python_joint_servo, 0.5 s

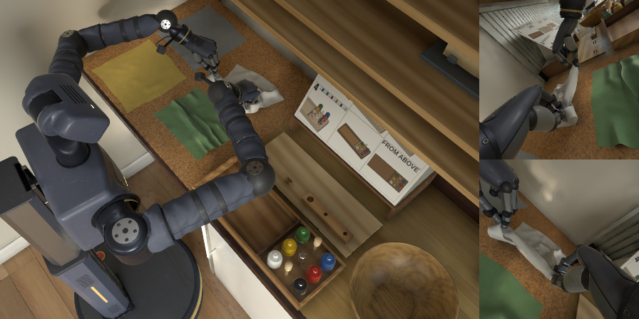R joints 94 10 -98 89 -127 66 -106, 592 87 88, 10 3 -99, 95 29 10, 0, tips 15 39 125, 24 51 126, 8 50 126, -10 43 56, -22 42 51. L joints 54 63 -49 94 103 -54 -36, 577 270 81, 16 -21 -97, -58 78 -26, 0, tips 20 -53 120, 22 -63 127, 5 -41 119, -10 -43 56, -22 -42 51. Torso joints 699. Base. Camera 67 -691 1332, 27 42 -87, 84 -55 0
right.servo_j([1.641, 0.169, -1.713, 1.554, -2.217, 1.149, -1.852])
right.gripper.move(0.000)
right.move_thumb(0.015, 0.039, 0.125)
right.move_index(0.024, 0.051, 0.126)
right.move_middle(0.008, 0.050, 0.126)
right.move_ring(-0.010, 0.043, 0.056)
right.move_little(-0.022, 0.042, 0.051)
left.servo_j([0.934, 1.092, -0.857, 1.644, 1.789, -0.934, -0.633])
left.gripper.move(0.000)
left.move_thumb(0.020, -0.053, 0.120)
left.move_index(0.022, -0.063, 0.127)
left.move_middle(0.005, -0.041, 0.119)
left.move_ring(-0.010, -0.043, 0.056)
left.move_little(-0.022, -0.042, 0.051)
torso.move(0.699)
base.move(0.000, 0.000, 0.000)

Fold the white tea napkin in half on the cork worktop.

right.servo_j([1.600, 0.147, -1.731, 1.469, -2.194, 1.108, -1.907])
right.move_thumb(0.018, 0.063, 0.115)
right.move_index(0.020, 0.038, 0.120)
right.move_middle(0.005, 0.039, 0.120)
right.move_ring(-0.011, 0.043, 0.056)
right.move_little(-0.021, 0.041, 0.051)
left.servo_j([0.916, 1.073, -0.862, 1.614, 1.795, -0.945, -0.686])
left.move_thumb(0.019, -0.073, 0.107)
left.move_index(0.019, -0.035, 0.116)
left.move_middle(0.005, -0.039, 0.118)
left.move_ring(-0.010, -0.042, 0.056)
left.move_little(-0.022, -0.042, 0.050)
